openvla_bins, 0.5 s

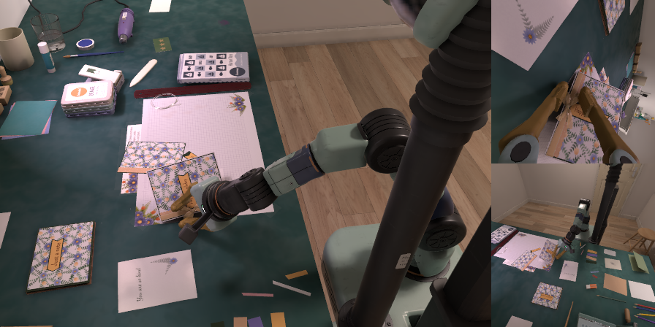R -118 97 851, -61 25 75, -43 -90 -5, 20. Camera 695, -1 -72 -70

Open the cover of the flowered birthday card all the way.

136 129 123 193 122 98 43
